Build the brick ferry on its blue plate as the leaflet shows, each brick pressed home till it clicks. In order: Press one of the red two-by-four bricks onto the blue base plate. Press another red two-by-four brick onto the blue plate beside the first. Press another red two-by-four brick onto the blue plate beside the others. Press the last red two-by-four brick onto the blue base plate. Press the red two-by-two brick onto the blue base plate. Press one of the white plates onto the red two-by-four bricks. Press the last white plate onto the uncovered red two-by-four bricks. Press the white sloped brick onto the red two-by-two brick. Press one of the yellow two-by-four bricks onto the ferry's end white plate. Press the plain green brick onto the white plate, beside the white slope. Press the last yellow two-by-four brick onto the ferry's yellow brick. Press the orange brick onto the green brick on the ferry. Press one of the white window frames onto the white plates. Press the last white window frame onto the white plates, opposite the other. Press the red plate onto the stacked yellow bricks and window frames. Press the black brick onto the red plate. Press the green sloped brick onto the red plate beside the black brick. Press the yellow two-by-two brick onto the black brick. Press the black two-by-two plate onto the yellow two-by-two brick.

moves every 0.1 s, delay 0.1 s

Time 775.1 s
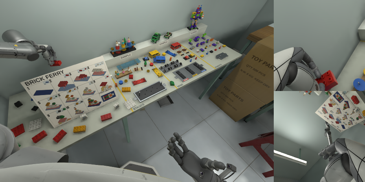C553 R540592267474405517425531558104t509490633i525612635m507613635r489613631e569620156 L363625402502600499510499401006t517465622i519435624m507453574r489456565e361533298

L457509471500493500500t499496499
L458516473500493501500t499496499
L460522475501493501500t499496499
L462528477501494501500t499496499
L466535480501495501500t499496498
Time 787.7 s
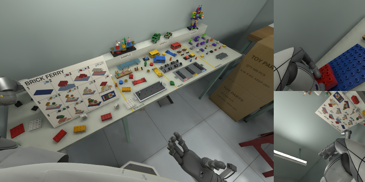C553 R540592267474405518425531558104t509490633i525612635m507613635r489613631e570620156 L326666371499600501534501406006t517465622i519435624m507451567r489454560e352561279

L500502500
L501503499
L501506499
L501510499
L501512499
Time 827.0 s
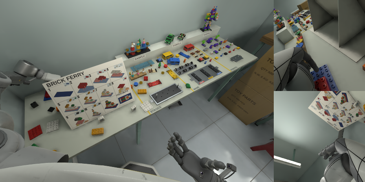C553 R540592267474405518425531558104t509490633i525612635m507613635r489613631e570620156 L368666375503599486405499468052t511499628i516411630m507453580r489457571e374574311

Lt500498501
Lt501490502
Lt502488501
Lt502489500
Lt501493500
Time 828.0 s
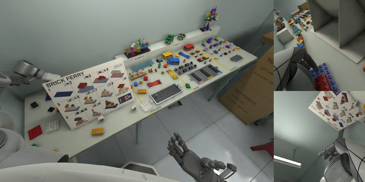C553 R540592267474405518425531558104t509490633i525612635m507613635r489613631e570620156 L369666375504599486405499468039t513487630i516411630m507453580r489457571e374574311

L499499497502500500500t500499497i500503497
L496498496505500501500t501497496i500505495
L494498495507500502500t501497495i500504495
L493496494508500502500t501496496i501504496
L494496495507500502500t501497497i501504498
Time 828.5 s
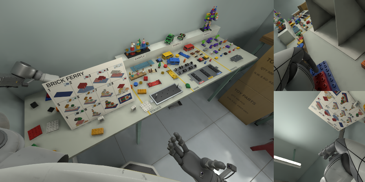C553 R540592267474405518425531558104t509490633i525612635m507613635r489613631e570620156 L367666374502600493405500468033t514484625i516416625m507453580r489457571e370570308

L496497497505500501500t501498498i501505499
L499498498503500501500t500498499i500504500
Lt500498499i500505500
Lt500497500i500505500
Lt501496500i501505500
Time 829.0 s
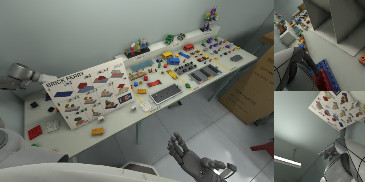C553 R540592267474405518425531558104t509490633i525612635m507613635r489613631e570620156 L365665374500600500405500468026t515480622i517423624m507453580r489457571e366565305

Li501505500
Lt501497500i501505500
Lt501496500i501505500
Lt501495500i500505500
Lt501495500i500505500
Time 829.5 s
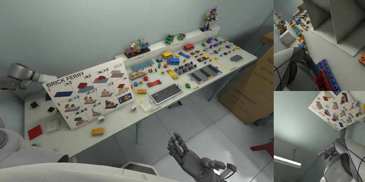C553 R540592267474405518425531558104t509490633i525612635m507613635r489613631e570620156 L365665374500600500405500468016t516474622i518431624m507453580r489457571e366565305

Lt501495500i500505500
Lt501495500i501505500
Lt501495500i501505500
Lt501495500i501506500
Lt501495500i500506500
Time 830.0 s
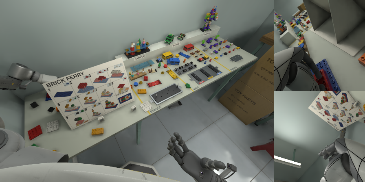C553 R540592267474405518425531558104t509490633i525612635m507613635r489613631e570620156 L365665374500600500405500468005t517467622i519438624m507453580r489457571e366565305

Lt501495500i500506500
Lt501495500
L500501499t501495500
L500504499t501495500
L501505499t501495500i500501499
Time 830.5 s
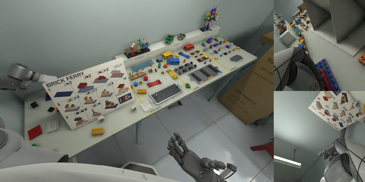C553 R540592267474405518425531558104t509490633i525612635m507613635r489613631e570620156 L365666374500600500405500468000t518460622i519444624m507453580r489457571e366566305

L501504499t501495500
L501505498500500500500t500498499i500503499
L501507498t500498499i501504499m500500497r500500498
L501509498r500500497
L500511498m500500496r500500497
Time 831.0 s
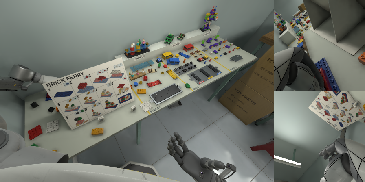C553 R540592267475405517425531559104t509490633i525612635m507613635r489613631e569620156 L365667374501600500406501467000t518458622i520445622m507453578r489456570e367569306

L500513498i500502500m500500497r500500497
L500515497m500500497
hold
Lr500499499
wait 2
L499505497t500499501i500499502
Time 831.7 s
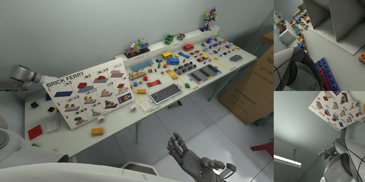C553 R540592267475405517425531559104t509490633i525612635m507613635r489613631e569620157 L364668375501600500406500467000t518458620i520446621m507453574r489456566e367570307

L499496497t498507502i498489503m500500502r500500502
L500485498500502500500t497516501i497479502m500501504r500501505
L503472499501504500500t497518501i497478501m500501504r500501505
L509459498500510501500t498513500i498485500m500500503
L514452496499517501500m500499503
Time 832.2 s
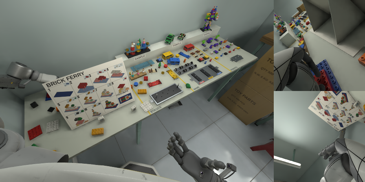C553 R540592267474405518425531558104t509490633i525612635m507613635r489613631e570620155 L366660373500600500404500472018t516473622i517425624m507454578r489457571e365559304

L519450496499521502500
L523451497498523503500e504465507
L527452498498525503500e508467510
L530453498498526503500
L532455498499527503500
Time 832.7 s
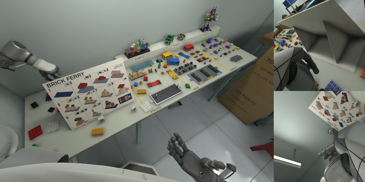C553 R540592267475405518425531558104t509490633i525612635m507613635r489613631e570620156 L375637373495600500401495509024t515477622i517421624m507453580r489457571e366544306

L533456498499529503500
L533460499499530503500
L534464501499529503500
L534468503499529503500
L533471503500529502500
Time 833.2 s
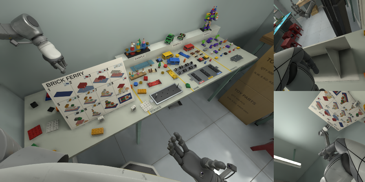C553 R540591267475405517425531558104t509490633i525612635m507613635r489613631e569620156 L394613373489599505423489562024t515477622i517421624m507453580r489457571e373529313

L533475504500530502500e522485518
L532478505500530502500e525485520
L532482506500529502500
L530486507500528502500
L528490508500528502500
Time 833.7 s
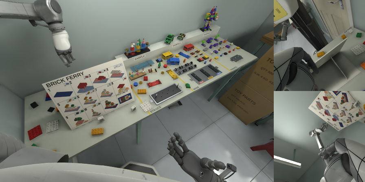C553 R540592267475405518425531558104t509490633i525612635m507613635r489613631e569620155 L411602376490599512468486594024t515477622i517421624m507453580r489457571e385523323

L527493509500528501500
L524496509500525501500
L520498508500520501500
L511500504500511501500
hold
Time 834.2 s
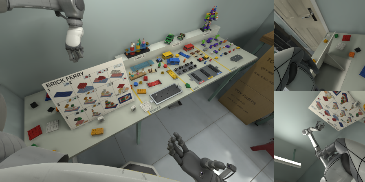C553 R540592266475405518425531558104t509490633i525612635m507613635r489613631e569620155 L423600382495599515513486598024t515477622i517421624m507453580r489457571e395521329

L500499498
L500499498501500500500
hold
L501499499500500500500
hold
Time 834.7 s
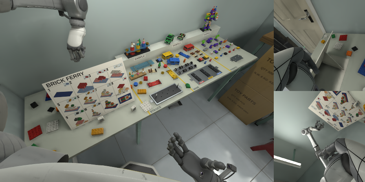C553 R540592266474405518425531558104t509490633i525612635m507613635r489613631e569620155 L423600382495599516514485598024t515477622i517421624m507453580r489457571e395521329

B501494500
B503483500
B505470500
L507497498 B507459500
B509450499
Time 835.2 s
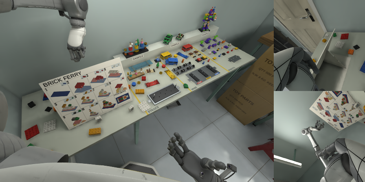C553 R541592266474405518425531559104t509490633i525612635m507613635r489613631e574620155 L425600382495599515514486598024t515477622i517421624m507453580r489457571e401521330

B510443499
B511439500
B511438500
B510438499
B510441499
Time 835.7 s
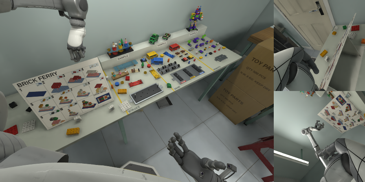C553 R540592266475405518425531558104t509490633i525612635m507613635r489613631e572620155 L423600382495599515514486598024t515477622i517421624m507453580r489457571e399521329

B509447500
B508455500
B506465499
B504477499
B502489500
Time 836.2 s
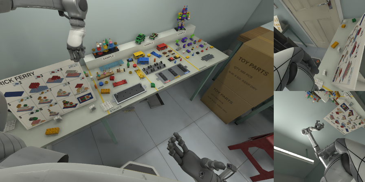C553 R539592266475405517425531558104t509490633i525612635m507613635r489613631e568620155 L423599382494599515514486598024t515477622i517421624m507453580r489457571e394521329

hold
hold
hold
hold
hold
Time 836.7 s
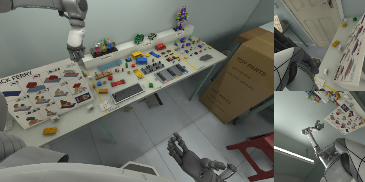C553 R540592266474405518425531558104t509490633i525612635m507613635r489613631e570620155 L423600382495599515514486598024t515477622i517421624m507453580r489457571e396521329

hold
hold
hold
L507501503500508500500
L516504508500517501500
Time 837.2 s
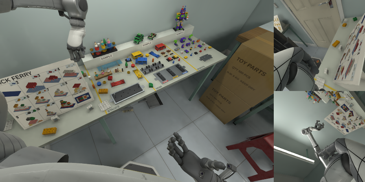C553 R540592267474405518425531558104t509490633i525612635m507613635r489613631e569620155 L423600382495599515515486598024t515477622i517421624m507453580r489457571e397521330

L521507511500523502500
L522510513500526502500
L521515516500527502500
L520519517499527502500
L519524518499527503500
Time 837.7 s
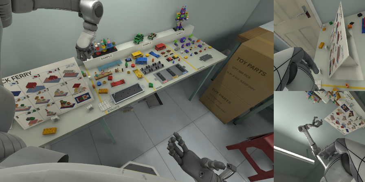C553 R540592266475405518425531558104t509490633i525612635m507613635r489613631e569620155 L434606390499599515558488581024t515477622i517421624m507453580r489457571e410525338

L518529519500527503500
L517534520501527503500
L515538520501527503500
L512541520501525503500
L509544519501523503500
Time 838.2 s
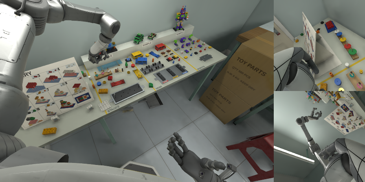C553 R540592266475405518425531558104t509490633i525612635m507613635r489613631e569620155 L443625401501599513590493542024t515477622i517421624m507453580r489457571e424536344

L507545517502521503500
L506546514502519503500
L504544511502516503500e519529502
L502540507502513502500e516526501
L501533504502510501500
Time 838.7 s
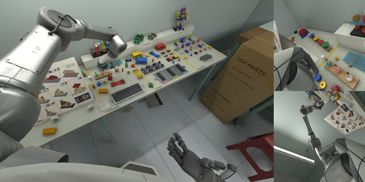C553 R540592266475405518425531558104t509490633i525612635m507613635r489613631e569620155 L447647409501599513599498510024t515477622i517421624m507453580r489457571e433549345

L500526501502506500500
L499514500
L499503499501501499500
hold
hold
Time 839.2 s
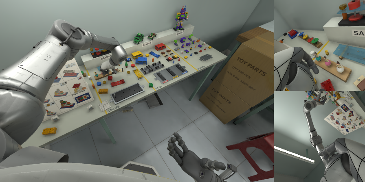C553 R540592266475405518425531558104t509490633i525612635m507613635r489613631e569620155 L447659411502599515600498500024t515477622i517421624m507453580r489457571e436556345

hold
hold
hold
L499499499
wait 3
L499506499500500501500t500496500i500504500
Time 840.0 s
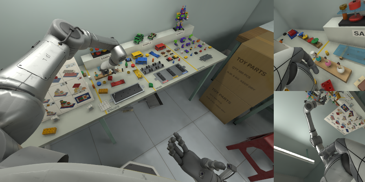C553 R540592266475405518425531558104t509490633i525612635m507613635r489613631e569620155 L446659411502599515600498500024t515477622i517421624m507453580r489457571e435556345

L498514499t501495500i501505500
L498518499500499501500t501495500i501505500
L500518500t501495500i501505500
L500515499t500496500i500505500
L500510499t501496500i500505500
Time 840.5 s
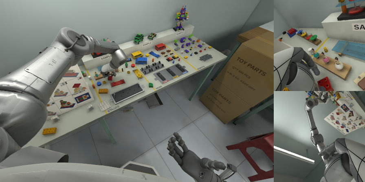C553 R540592266475405518425531558104t509490633i525612635m507613635r489613631e569620155 L446667411500599514600500501014t516471622i518428624m507453580r489457571e439565344

L500505498t501496500i501505500
Lt501496500i501505500
Lt501496500i501505500
Lt500501500i500505500
Lt500497499i500503499m500500499
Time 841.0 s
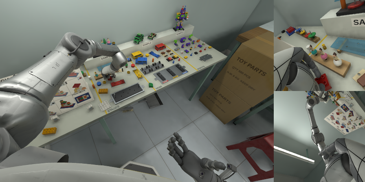C553 R540592266475405518425531558104t509490633i525612635m507613635r489613631e569620155 L446669411500599515600500501007t517466622i519434624m507453580r489457571e439566344

Lt500497499m500500497r500500497
Lt500495499m500500496
Li500502499r500500497
L500497499m500500497r500499497
L499489499m500500497
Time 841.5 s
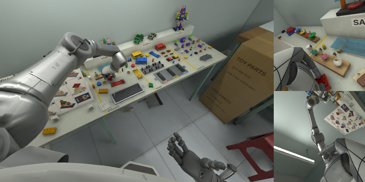C553 R540592266475405518425531558104t509490633i525612635m507613635r489613631e569620155 L446669411500599515600500501006t517466622i519435624m507453577r489457568e439566344

L499478499
L499466497500497500500
L499456496500493499500
L498451493500490498500
L496449489500488497500t500496499i501504498m500500499r500500499
